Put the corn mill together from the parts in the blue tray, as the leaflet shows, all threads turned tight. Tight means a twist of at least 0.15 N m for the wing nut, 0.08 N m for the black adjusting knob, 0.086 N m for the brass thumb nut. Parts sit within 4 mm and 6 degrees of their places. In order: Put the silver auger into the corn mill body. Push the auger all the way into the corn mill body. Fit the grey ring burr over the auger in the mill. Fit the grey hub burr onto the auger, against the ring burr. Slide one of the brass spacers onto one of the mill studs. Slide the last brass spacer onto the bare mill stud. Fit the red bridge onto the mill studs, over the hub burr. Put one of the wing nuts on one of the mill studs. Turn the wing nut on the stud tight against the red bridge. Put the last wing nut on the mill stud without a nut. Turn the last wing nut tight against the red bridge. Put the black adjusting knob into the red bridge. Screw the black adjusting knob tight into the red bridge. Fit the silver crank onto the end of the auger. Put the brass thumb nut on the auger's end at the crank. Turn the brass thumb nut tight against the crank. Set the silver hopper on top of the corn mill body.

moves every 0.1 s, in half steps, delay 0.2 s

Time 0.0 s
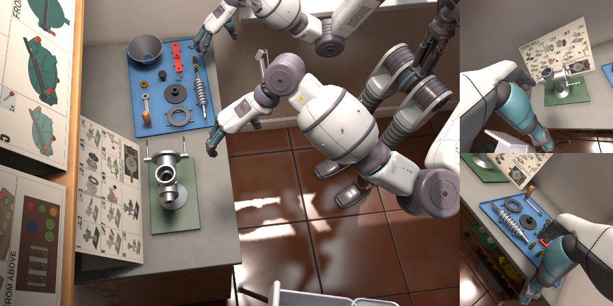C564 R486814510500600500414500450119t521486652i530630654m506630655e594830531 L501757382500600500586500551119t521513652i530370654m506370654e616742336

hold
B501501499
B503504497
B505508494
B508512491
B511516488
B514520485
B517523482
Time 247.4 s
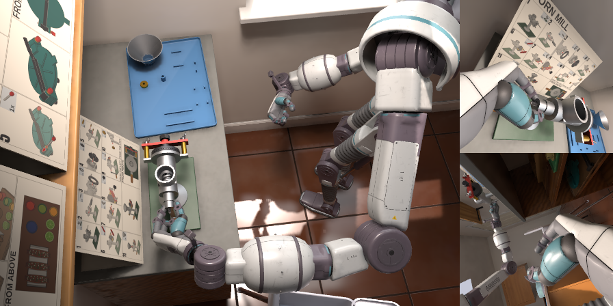C564 R554869468533432435445542428019t521530653i522587655m508554593e647835524 L455803346494535593589459522009t520462653i524420655m509445579e597778314

Lt501501500i500500499
Lt501505500i500496500m500500501
Lt501509500i499492500m500501506
Lt501507500i499494500m500500507
Lt500503500i499498500m500500507
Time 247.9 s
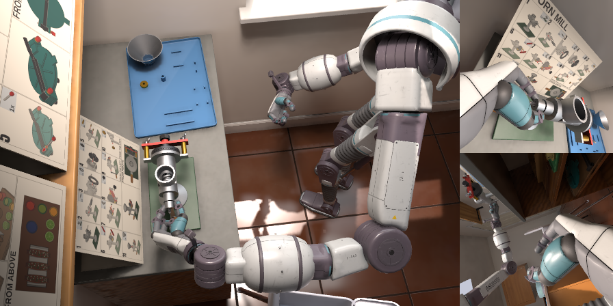C564 R554869468533432435445542428019t521530653i522587655m508554593e648835524 L455803346494535593589459522014t521465653i524417655m509445580e596778314

Lm499500507
Lm499501506
L499500496
L501498490m500500502
L503496479
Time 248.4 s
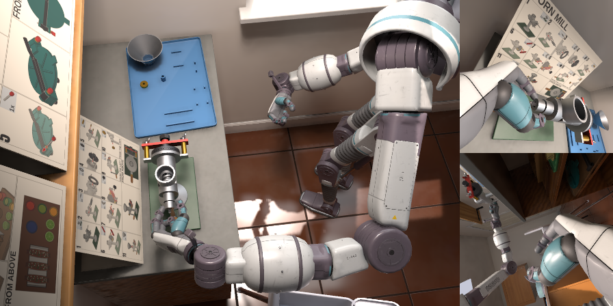C564 R554869468533432435445542428019t521530653i522587655m508554593e648835524 L455803346494535593589459522020t521470653i523413655m508446591e596778314

L506494469
L505492467m500500501
L504494473
L502498484
L501498494
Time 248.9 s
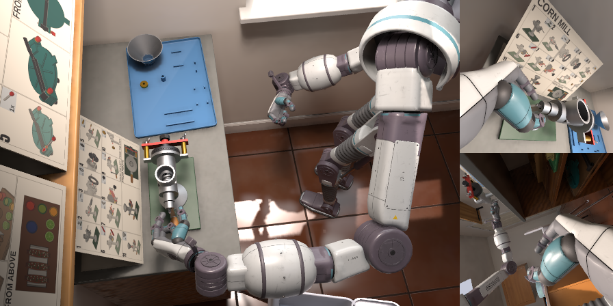C564 R554869468533432435445542428019t521530653i522587655m508554593e648835524 L456802339494535593589459522020t521470653i523413655m508446593e597777314

hold
hold
hold
Le499510506
Le493530519
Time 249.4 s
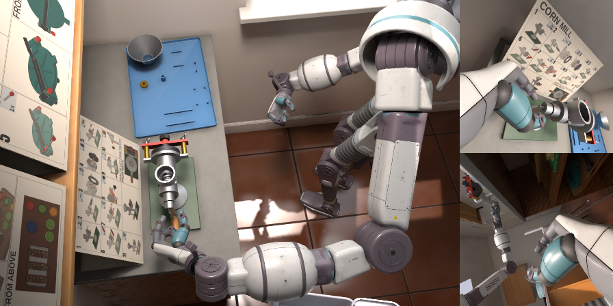C564 R554869468533432435445542428019t521530653i522587655m508554593e648835524 L456801338494535593589459522020t521470653i523413655m508446593e596777314

Le490544530
Le487548534
Le485548537
Le483548539
Le479546539
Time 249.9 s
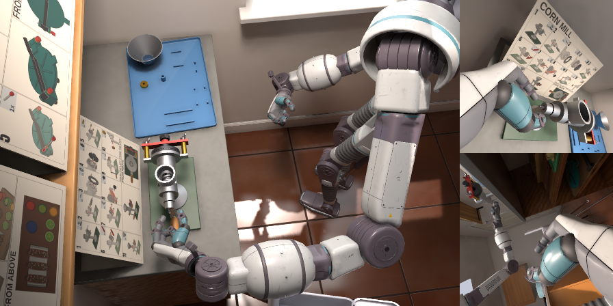C564 R554869468533432435445542428019t521530653i522587655m508554593e647834524 L456802338494535593588459522020t521470653i523413655m508446593e594787321

Le477544540
Le476542542
Le472540543
Le479528533
hold
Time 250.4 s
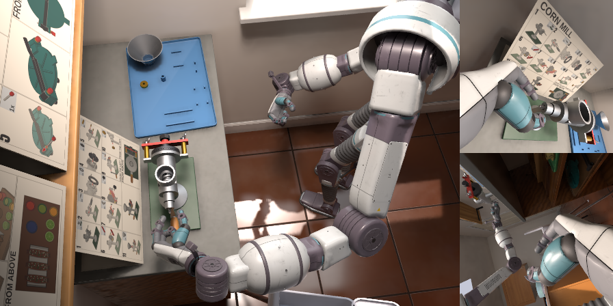C564 R554869468533432435445542428019t521530653i522587655m508554593e647835524 L456801338493535593588459522020t521470653i523413655m508446593e588799332

hold
hold
hold
hold
L504492501t500503500i499498500
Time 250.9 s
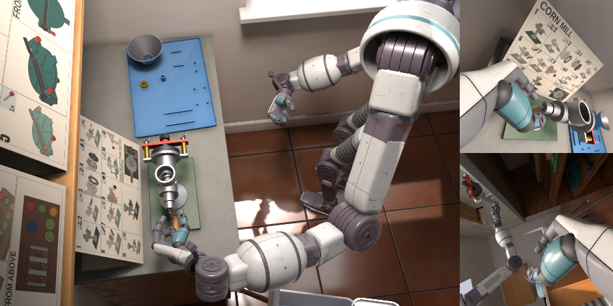C564 R554869468533432435445542428019t521530653i522587655m508554593e647834524 L457801338494535593588459522020t521470653i523413655m508446593e587801334

L510480501
L520464501498502500500
L531448504496502501500i500499500
L538434509494502501500
L540428514492502501500
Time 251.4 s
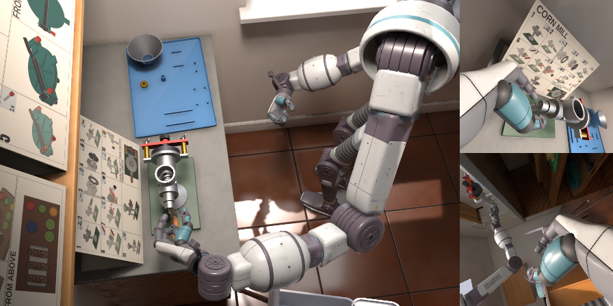C564 R554869468533432435445542428019t521530653i522587655m508554593e647834524 L460795338494537593589459522024t521473653i522411655m508446593e590799332

L534430527492504503500
L525442545490506501500
L510458565490506501500
L495470579488506502500
L483484593488506502500
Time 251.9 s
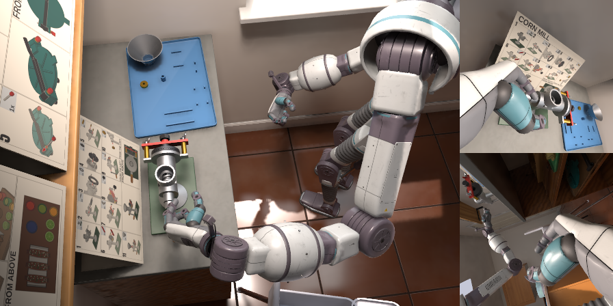C564 R554869468533432435445542428019t521530653i522587655m508554593e647834524 L468779348496545589590463523024t521473653i522411655m508446593e594797329

L479492604486506504500
L475496609484506504500
L475496609482508503500
L475494607482508503500
L475496607482506505500
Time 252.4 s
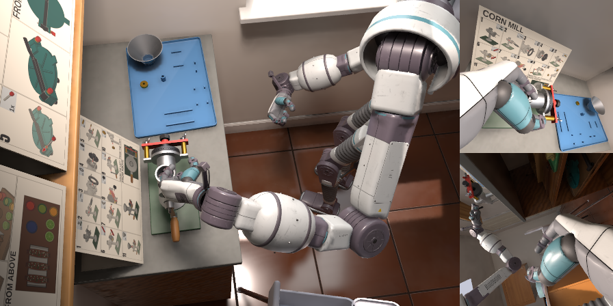C564 R554869468533432435445542428019t521530653i522587655m508554593e647834524 L463777374500557582592468522024t521473653i522411655m508446593e588795328

L475500605482506505500
L473504605482506505500
L468512602480508505500
L464520598480508505500
L461532593479508505500
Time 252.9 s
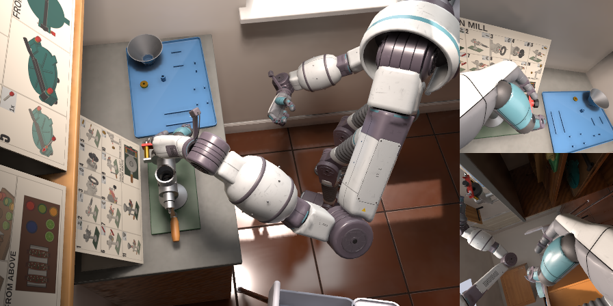C564 R554869468533432435445542428019t521530653i522587655m508554593e647834524 L456778401503570571595475521024t521473653i522411655m508446593e574787326

L458540589479508505500
L456546587479508505500
L456550587479508505500
L456550585477508505500
L456550585477508505500
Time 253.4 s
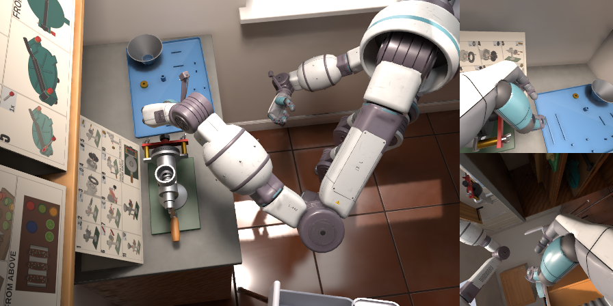C564 R554869468533432435445542428019t521530653i522587655m508554593e647834524 L444791427505584554597483517024t521473653i522411655m508446593e553777328

L454548586477508505500
L454552588477508505500
L454550590475508506500
L457552591473510506500
L455550591473510506500
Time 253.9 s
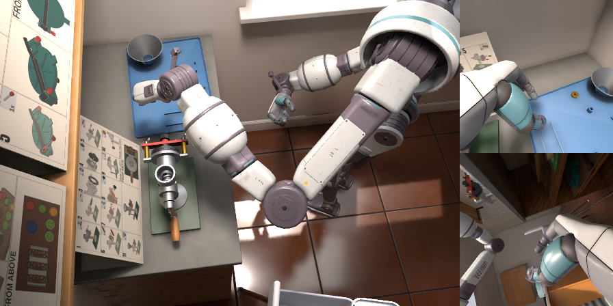C564 R554869468533432435445542428019t521530653i522587655m508554593e647834524 L432804448505594533599490512024t521473653i522411655m508446593e533780347

L457552591473510506500
L458552587473510508500
L461552582475510508500
L464552574479508505500
L469550565482506505500
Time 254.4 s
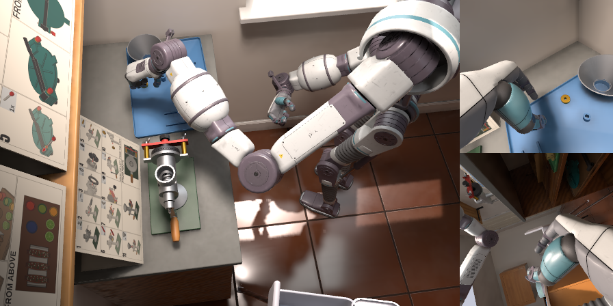C564 R554869468533432435445542428019t521530653i522587655m508554593e647834524 L422816467503599512600497505024t521473653i522411655m508446593e519786374

L475544552486504504500
L481536539490504503500
L488524526
L492518515
L495508507
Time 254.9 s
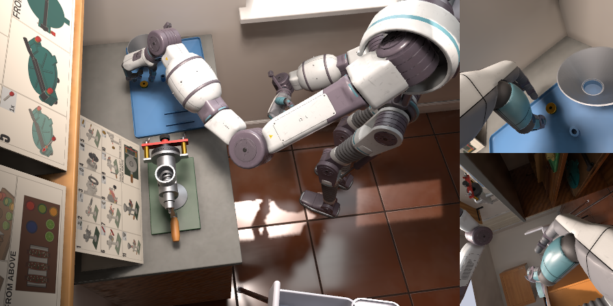C564 R554869468533432435445542428019t521530653i522587655m508554593e647834524 L416827479501600500600499501024t521473653i522411655m508446593e515788390

hold
hold
hold
L500506502t500499500i500502500
L499514504t500498500i500503499
L497524507t501494500i501507499m500500498
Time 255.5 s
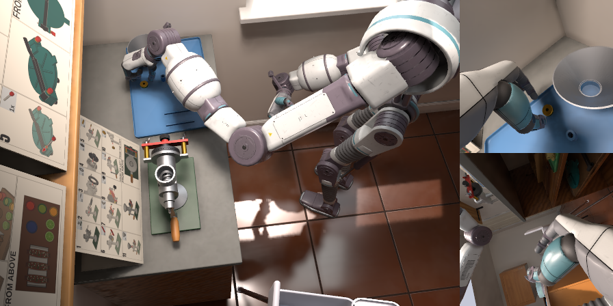C564 R554869468533432435445542428019t521530653i522587655m508554593e647834524 L416828481501600501600499501023t521473653i522412655m508446593e515788391

L497530507t500501500i500501500m500499500
L499534504t500498500i500503500m500500499e502504502
L500532502t499501500i499498500m500500501e502504500
L500522500
L500514500t500501500
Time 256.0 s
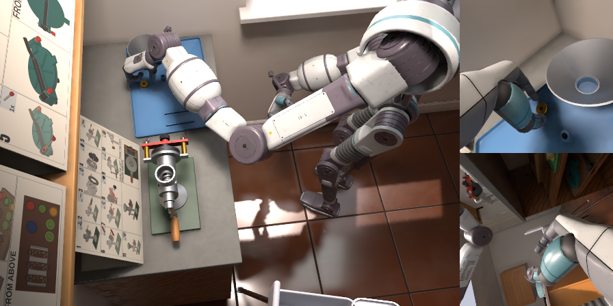C564 R554869468533432435445542428019t521530653i522587655m508554593e647834524 L415836482501600500600499501019t521470653i523416654m508446592e516790393

L500506500500502500500
hold
L500500500500500500500
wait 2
L500502500
L500504500
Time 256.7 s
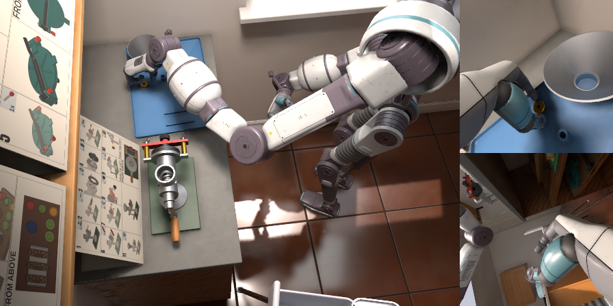C564 R554869468533432435445542428019t521530653i522587655m508554593e647834524 L415837482501600500600499501021t521471653i522414654m508446593e516791393

L500506500
L500508500
L500510500
L500510500
L500500500
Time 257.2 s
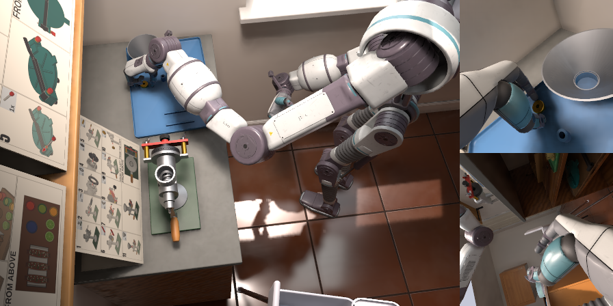C564 R554869468533432435445542428019t521530653i522587655m508554593e647834524 L415839482500600500600500501020t521471653i522414654m508446593e516791393

Li500498501
L500500500
hold
hold
hold
L500502498t500497500i500503500
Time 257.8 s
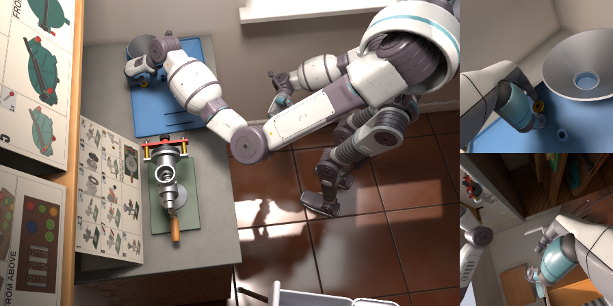C564 R554869468533432435445542428019t521530653i522587655m508554593e647834524 L415838482501600500600499501021t521471653i523413655m508446593e516791393

L497504496498498500500t500495500i500506500
hold
Lt500496500i501507500
Lt500496500i501507499
L502504498i501508499
Lt500499500i500506499
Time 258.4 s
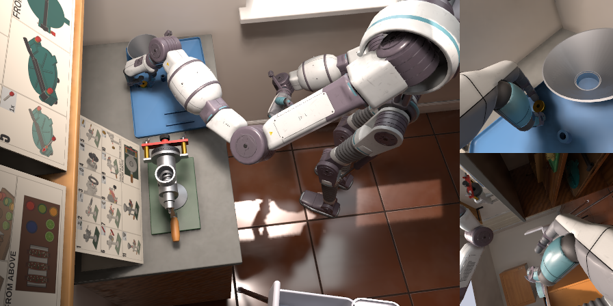C564 R554869468533432435445542428019t521530653i522587655m508554593e647834524 L415838481500600500600500502013t522465653i523418656m508446593e516791393

Lt500494498i501510497m500500498
Lt501488497i502515496m500501496
Lt501486496i502516495
Li502515496m500500496
L500496500m500500496
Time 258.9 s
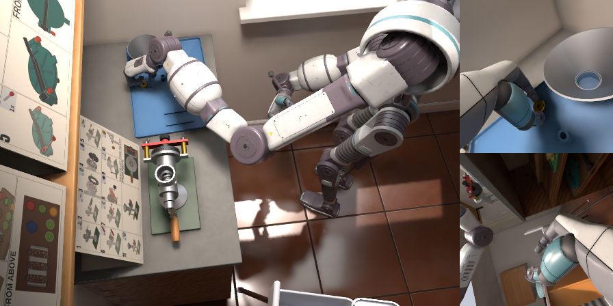C564 R554869468533432435445542428019t521530653i522587655m508554593e647834524 L415839481500600500600500502010t521465653i523421655m509446589e516791393

L500488500t502487497m500500496
L500472500502500500500t502489498i502513497m500500496
L502456498t502493499i501508498m500500496
L507446491502498498500t502494499i501506499m500500496
L516440482504496497500m500499497
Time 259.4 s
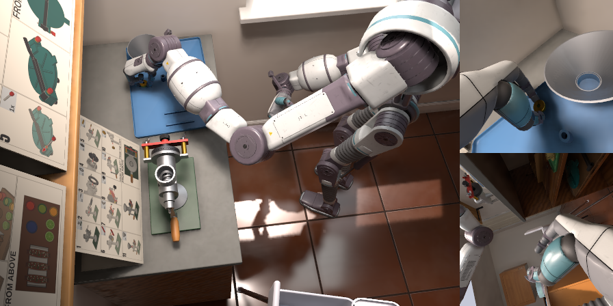C564 R554869468533432435445542428019t521530653i522587655m508554593e647835524 L415835481500600500600500502011t521465653i523421655m509446584e516790392

L526436470508496497500t501492498i501507498
L536438456509496495500t501491498i501509498m500498498
L546440443509494495500t501490497i501510497e516484427
L555442433511494494500t502488497i502511497e522482416
L560444427513494492500t502487497i502513496e529484411
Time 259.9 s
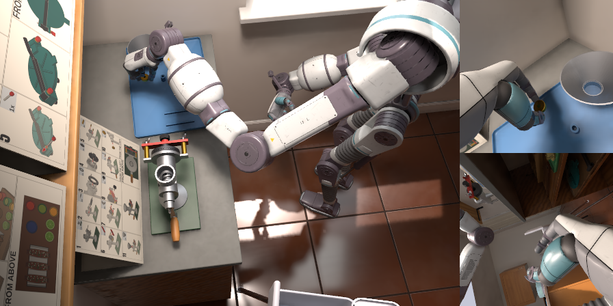C564 R554869468533432435445542428019t521530653i522587655m508554593e647834524 L421819474502600506600497505012t521465653i523421655m509444579e517787380

L564448426513492492500t502486497i502514496e533484410
L564446424513492492500
L564444424513492492500
L564444424515492490500t502486496
L564448424517490489500
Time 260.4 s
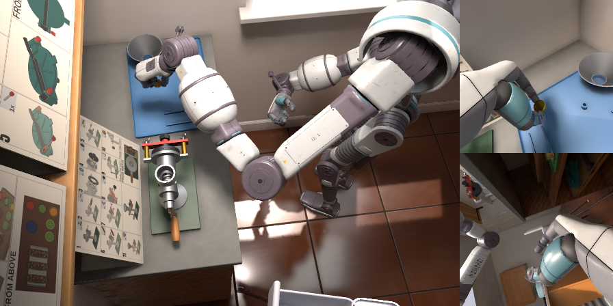C564 R554869468533432435445542428019t521530653i522587655m508554593e648835524 L437804456506598518599492511012t521465653i523422655m509444579e527782356

L561448422519490489500
L561450422519490489500
L557456423519490489500e568478425
L554466423519490489500e575500443
L547476422519490489500e582516454
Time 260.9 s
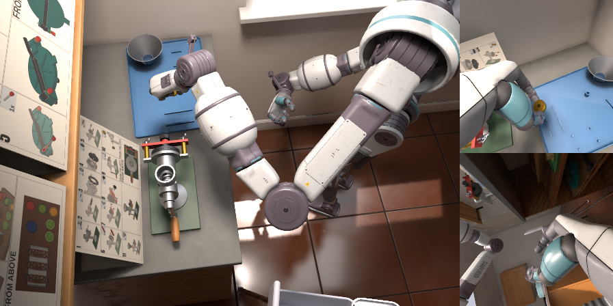C564 R554869468533432435445542428019t521530653i522587655m508554593e647835524 L454790437510594534597483518011t522465653i523422655m509444579e542774334

L543484421517490489500e586528463
L544488415519490489500
L547496404521488489500
L548498396523486489500
L545498394525486488500
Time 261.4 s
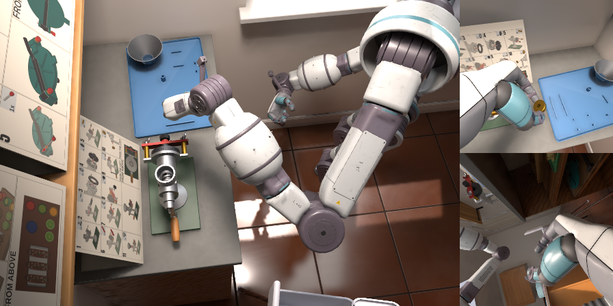C564 R554869468533432435445543428019t521530653i522587655m508554593e647834524 L467784416514585551593472523011t522465653i523422655m509444579e566783326

L541502393524486486500
L535506392524486486500
L529510391525486488500
L518514388527484488500
L512520385526484486500
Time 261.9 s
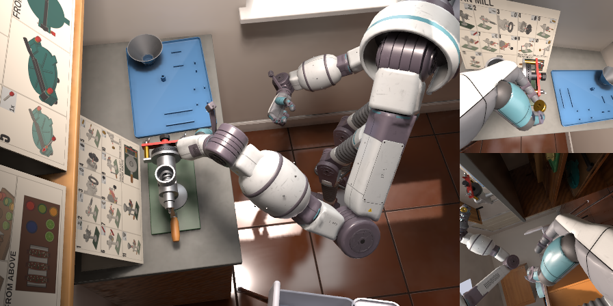C564 R554869468533432435445542428019t521530653i522587655m508554593e647834524 L478784387513569572586456527011t522465653i523422655m509444579e589796329

L507522384528484486500
L504524386528484486500
L502524387529484488500
L498524391529484488500
L489528398528484486500
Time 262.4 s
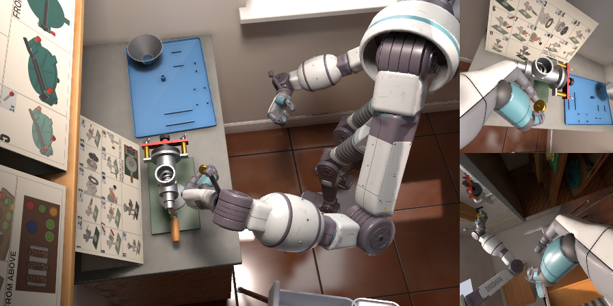C564 R554869468533432435445542428019t521530653i522587655m508554593e647834524 L480787361509549587577441525011t522465653i523422655m509444579e597801332

L475534409528482486500
L458540421528482486500
L446544433529482488500
L436548447529482488500
L434548465527482488500
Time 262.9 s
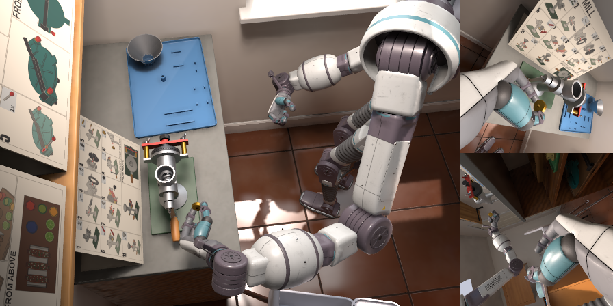C564 R554869468533432435445542428019t521530653i522587655m508554593e647834524 L472796336498520598565425517011t522465653i523422655m509444579e590800332

L441540486523484489500
L454530503517488491500
L468518515511492494500
L481510521505494495500t502487497i502512497
L489504522502496498500t502489497i502510497
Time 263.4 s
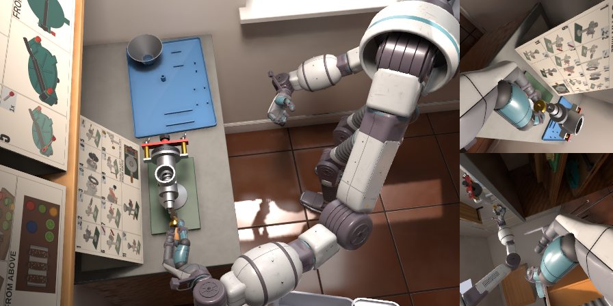C564 R554869468533432435445542428019t521530653i522587655m508554593e647834524 L459804331488502599557418508011t522465653i523422655m509444579e579801336

L496502515t502493499i501506499
L499500506t501494499
L500500502
Lm500501501
hold
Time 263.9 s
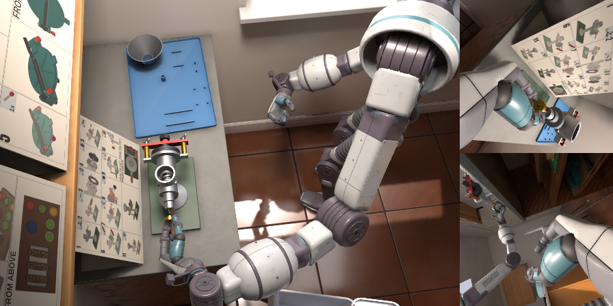C564 R554869468533432435445542428019t521530653i522587655m508554593e647834524 L457805335486500599555417508012t522465653i523420656m509444579e579802337

L500500500500498500500
L502498502498496500500
L503496506496496499500
L503494508494494499500
L501496508494494499500
L501498508
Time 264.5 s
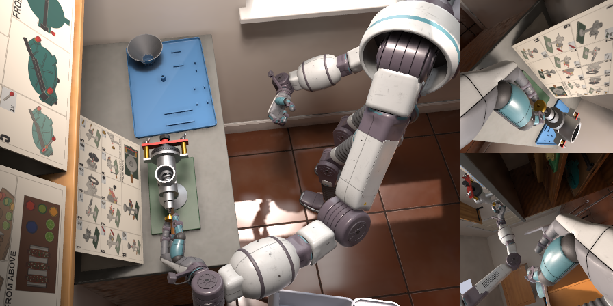C564 R554869468533432435445542428019t521530653i522587655m508554593e647834524 L457805336484502599555417511012t522465653i523420656m509445580e582803338

L499498508
L499500506
L500500500t501493498i501509497
Lt502492498
L500500500m500499499
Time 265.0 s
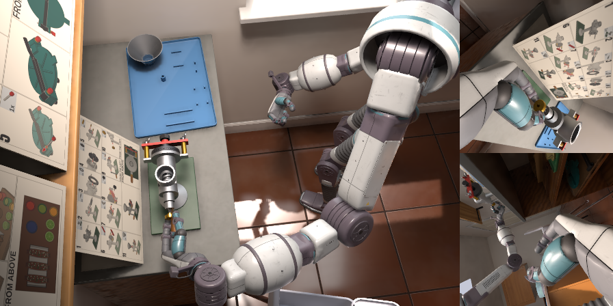C564 R554869468533432435445542428019t521530653i522587655m508554593e647834524 L457804337481504598554417514011t522465653i523420656m509445580e583804338

Li501508498
hold
hold
Lt501494499i501506499
hold
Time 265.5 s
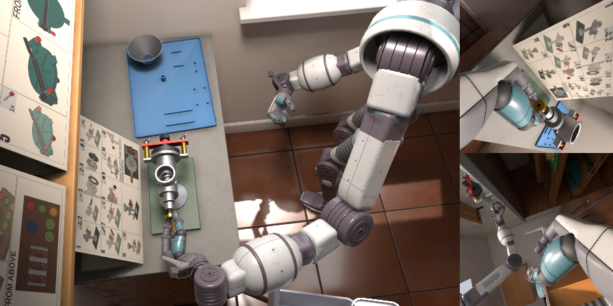C564 R554869468533432435445542428019t521530653i522587655m508554593e647834524 L457804337482504598554417514012t522465653i523421655m509444579e583804338

L500498498m500500501
L500498498498500500500
L500500502
L501500504
L499500506
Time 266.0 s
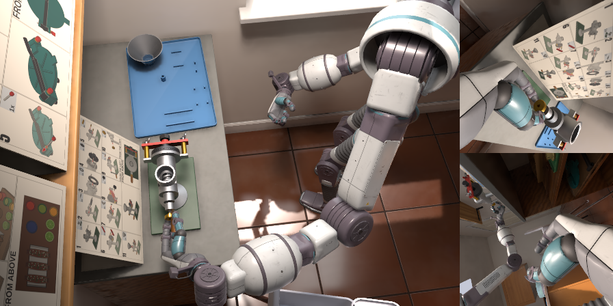C564 R554869468533432435445542428019t521530653i522587655m508554593e647834524 L457804337482505598554417515012t522465653i523420655m509444579e583804338

L499500508
L500500500t501493499i501509498
Lt501492498
Lm500500499
hold
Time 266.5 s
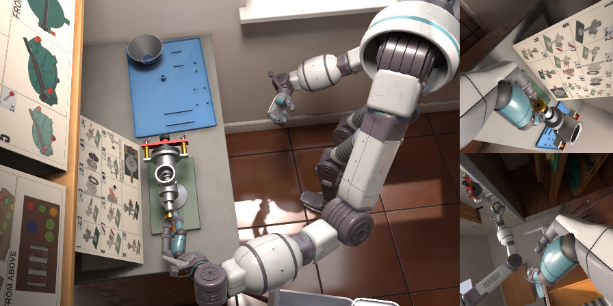C564 R554869468533432435445542428019t521530653i522587655m508554593e647834524 L457804337482505598554417515012t522465653i523421655m509444579e583804338

hold
hold
Lt500494499i501507498
L500500502
L501500504m500500501
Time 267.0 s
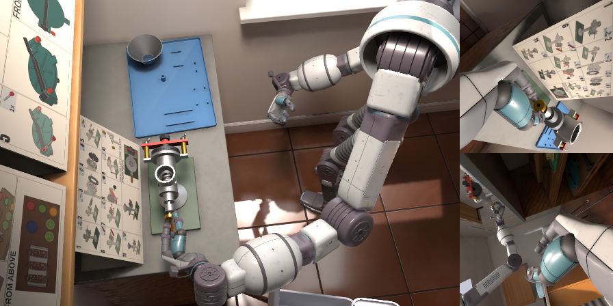C564 R554869468533432435445542428019t521530653i522587655m508554593e647834524 L457804337482505598554417515012t522464653i523420655m509444579e583804338

L501500508t501494499
L499500510t501492498i501508498
L498500514t502491498i502510498
L500500502t502490498i502511498m500500499
L500498498500500500500i502512497
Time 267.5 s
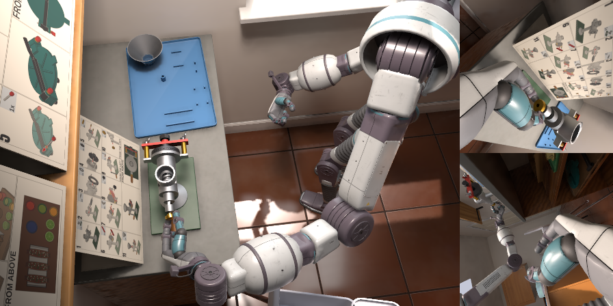C564 R554869468533432435445542428019t521530653i522587655m508554593e647834524 L457804338481505598554417515011t521464653i523421655m509444579e583804338

Lt502490498
hold
hold
hold
Lt502491498i500508498
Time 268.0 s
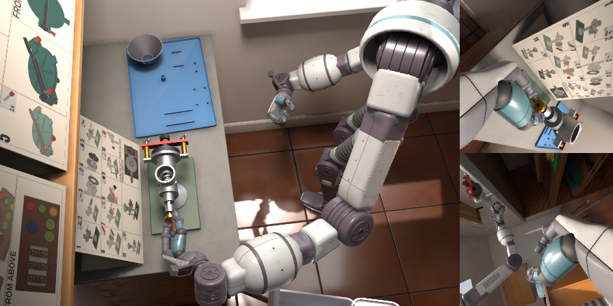C564 R554869468533432435445542428019t521530653i522587655m508554593e647834524 L457804337481505598554417515011t521464653i524422655m509444578e583804338

L500498500t502493499i500506499
L500498500498500498500t502492498i501508498
L498498500t502493498i501508498
L498496502t502494499i501507498
L499498504m500500501
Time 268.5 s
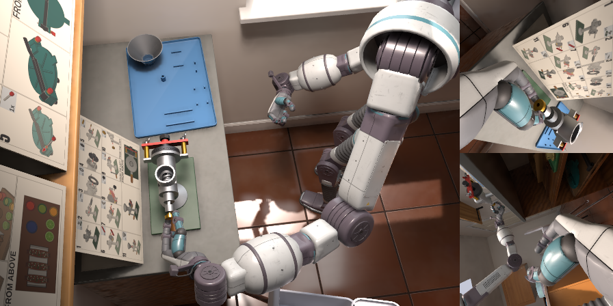C564 R554869468533432435445542428019t521530653i522587655m508554593e647834524 L457804337481506598554417515011t522464653i523421655m509444578e583803338

L499498506
L499500508t501491498i501508498
L500500500t502490498i502509498
Lt502492498i501507498m500500499
hold
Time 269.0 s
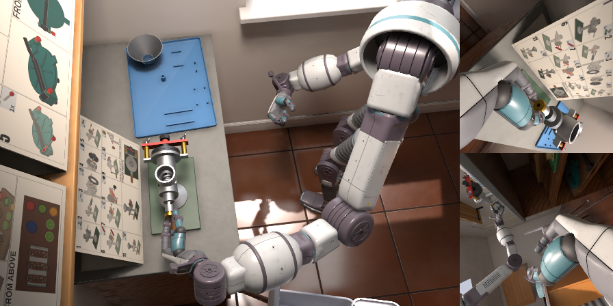C564 R554869468533432435445542428019t521530653i522587655m508554593e647834524 L457804338481506598554417515011t522464653i524421655m509444579e583804338

hold
hold
hold
Lt501494499i501506499
L500500502m500500501
L499500504498500500500
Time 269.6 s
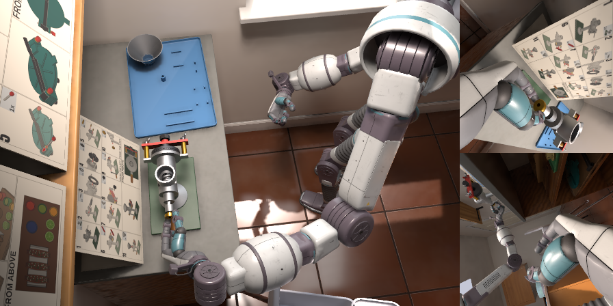C564 R554869468533432435445542428019t521530653i522587655m508554593e647834524 L457804338482506598554417515012t522465653i523421655m509444578e583804338

L499500506
L499500508
L497500510
L498500512
L500500500t502492498i501508498
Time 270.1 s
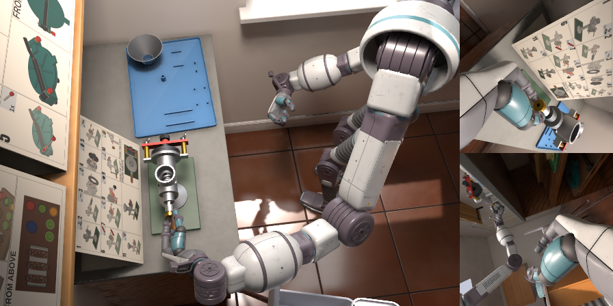C564 R554869468533432435445542428019t521530653i522587655m508554593e647834524 L457804339481507598554417516012t521465653i523421655m509444579e584804338

Lt502491498i501509498
Lt502491498
hold
Lm500500499
hold
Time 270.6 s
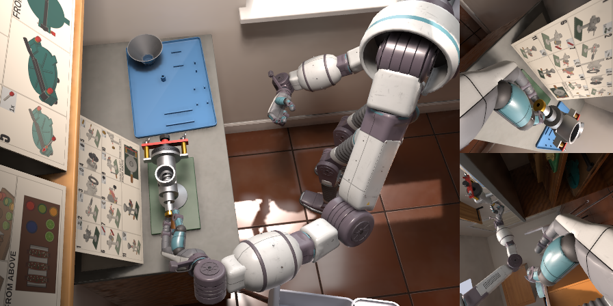C564 R554869468533432435445542428019t521530653i522587655m508554593e647834524 L457804339482507598554417516011t521464653i523421655m509444579e584804338

Lt502493498i501508498
L498500502500502500500t502494499i501506499
Lm500500501
L499498506
L497498510500500502500t502493498i501508498
L498500512t501492498i501509497
